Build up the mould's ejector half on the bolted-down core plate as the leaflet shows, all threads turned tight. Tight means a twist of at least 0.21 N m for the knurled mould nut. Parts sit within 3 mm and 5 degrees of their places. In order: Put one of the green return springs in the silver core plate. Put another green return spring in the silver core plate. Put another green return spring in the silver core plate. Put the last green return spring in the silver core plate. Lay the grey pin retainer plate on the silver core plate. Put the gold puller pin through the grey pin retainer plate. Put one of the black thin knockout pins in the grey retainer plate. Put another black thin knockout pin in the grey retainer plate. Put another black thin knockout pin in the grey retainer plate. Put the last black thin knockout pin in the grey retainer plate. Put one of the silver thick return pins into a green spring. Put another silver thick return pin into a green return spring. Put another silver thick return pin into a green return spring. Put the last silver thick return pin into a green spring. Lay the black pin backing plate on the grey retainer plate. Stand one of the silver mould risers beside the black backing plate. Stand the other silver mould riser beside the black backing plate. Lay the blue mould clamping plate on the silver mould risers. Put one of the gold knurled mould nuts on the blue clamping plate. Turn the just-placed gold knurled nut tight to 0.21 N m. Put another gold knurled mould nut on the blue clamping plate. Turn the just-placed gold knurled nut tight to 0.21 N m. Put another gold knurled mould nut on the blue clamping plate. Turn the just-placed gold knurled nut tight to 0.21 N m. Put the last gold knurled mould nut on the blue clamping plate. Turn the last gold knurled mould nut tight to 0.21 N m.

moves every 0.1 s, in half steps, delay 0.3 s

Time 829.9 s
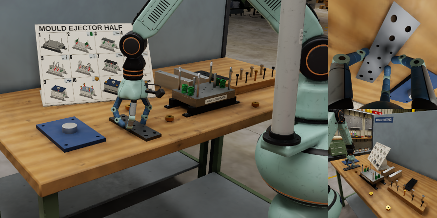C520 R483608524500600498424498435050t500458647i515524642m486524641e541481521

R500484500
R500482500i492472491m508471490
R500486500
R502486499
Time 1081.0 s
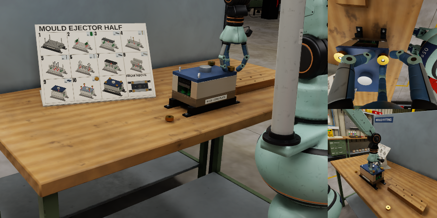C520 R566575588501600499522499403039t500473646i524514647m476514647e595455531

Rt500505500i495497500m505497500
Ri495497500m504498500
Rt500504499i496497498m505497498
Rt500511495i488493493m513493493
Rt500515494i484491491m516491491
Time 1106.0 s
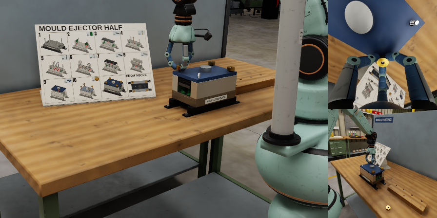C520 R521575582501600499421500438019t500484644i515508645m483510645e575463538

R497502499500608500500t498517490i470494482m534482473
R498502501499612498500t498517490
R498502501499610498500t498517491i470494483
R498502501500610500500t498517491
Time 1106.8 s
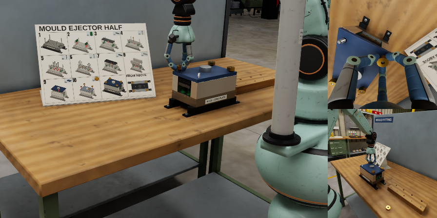C520 R520575581501600499447501585019t500484645i515508645m483510645e575463538

R501502502500608500500t498516491m533482474
R501502502500610500500t498516491i471495483
R501502502499610498500t498516492
R501502502499610498500t498516492
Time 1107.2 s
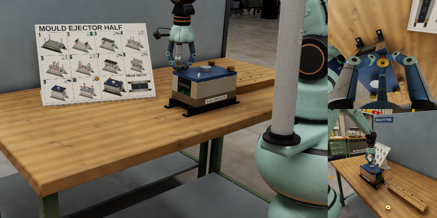C520 R519575582501600499528500596019t500484645i515508645m483510645e574463538

R503502501500610500500t498516492
R503502501500610500500t498516492i471496484
R503502501500610500500t498516492
R502502499502604499500t498516491m533483474
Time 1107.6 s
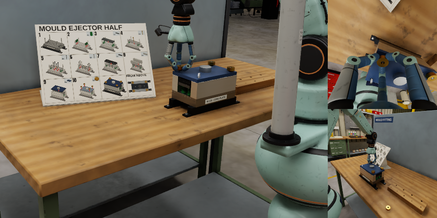C520 R519575582501600499590500544019t500484645i515508645m483510645e574463538

R502502499500564500500t498515492i472496485
R502502499499522498500t498515492m533483475
R499502498499504498500t498515492
R499502498t498515492
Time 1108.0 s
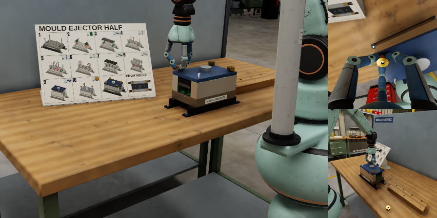C520 R520575583500600499594499465019t500484645i515509645m482509645e574463538

Rt499511494i479493489m527487482
Rt500504498i492499497m510495495
Rt500499500i501501500m499500500
Rt500497500i502502500m497501500
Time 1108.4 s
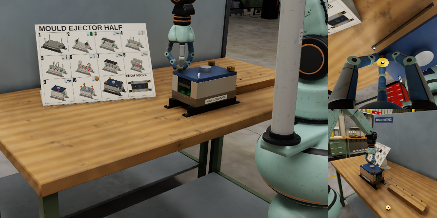C520 R520575583501600499589499455021t500483645i516508645m482510645e574463538

Rt500495500i504503500m496502500
Rt500492501i506505501m495504501
Rt500492501i507505501
Rt500495501i504503501m498502501
R500500500500492500500
R501496497500450500500
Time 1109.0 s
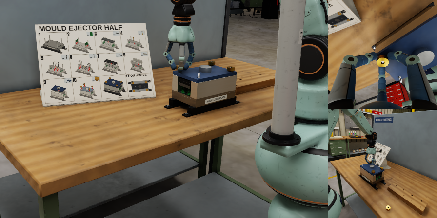C520 R520576582501600499590499455033t500476645i520512646m477512646e574463538

R502492495500406500500
R502494496498388501500
R503500498498384501500
R503500501499384503500
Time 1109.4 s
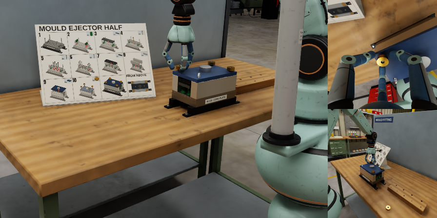C520 R520575582501600499598499481039t500473646i523514646m476514646e574463538

R501500502501382502500
R501500502500380500500
R500500500500382500500
R501500502498384501500
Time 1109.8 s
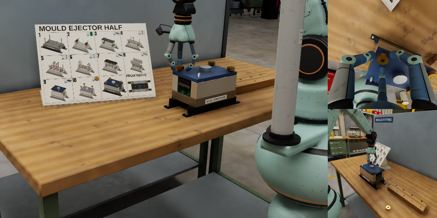C520 R520574582500600499577500564039t500473646i523514646m476514646e575463537

R501500502498382501500
R501500502500382500500
R498500501500380500500
R498500501500382500500
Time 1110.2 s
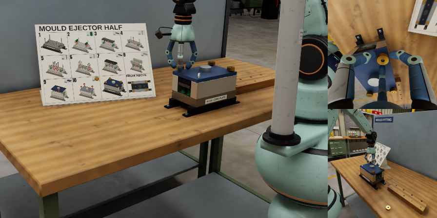C520 R520574582501600499499501600039t500473646i523514646m476514646e575463537

R498502501500382500500
R498500501498382501500
R498500501498380501500
R500500500500380500500
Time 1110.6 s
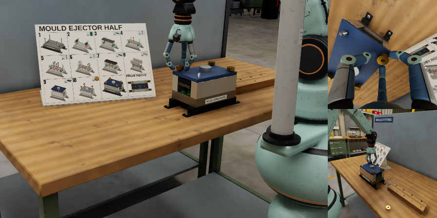C520 R520574582501600499421501561039t500473646i523514646m476514646e575463538

R500500500500382500500
R497500499500384500500
R497500499500382500500
R499500498498380501500
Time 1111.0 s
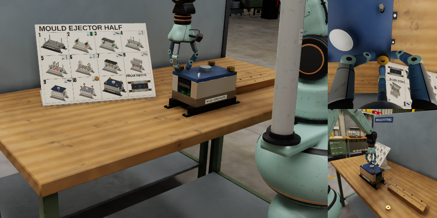C520 R520575582501600499403501476039t500473646i523514646m476514646e575463538

R499500498498382501500
R500500500501384502500
R500500500501382502500
R501500497500384500500
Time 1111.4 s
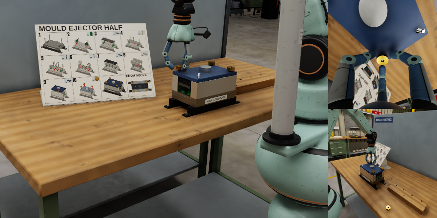C520 R520574582501600498458499409039t500473646i523514646m476514646e574463538

R501500497500390500500
R500500500500434500500
R500500500500476500500
hold
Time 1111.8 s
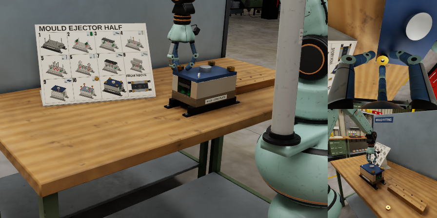C520 R520575582501600499544499410039t500473646i523514646m476514646e574463538

hold
Rt500505500i496497500m504498500
Rt500503500i497498499m503499499
Rt500512495i485491493m515491493
Rt500504500i497498500m503498500
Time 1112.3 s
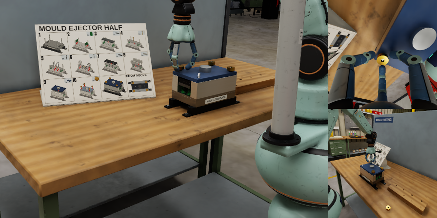C520 R520575582501600499561499421038t500473646i523514646m476514646e575463537

Ri502501502
Rt500503500i494496498m505498499
Rt500515492i479487487m520489488
Rt500525484i467481475m531482476
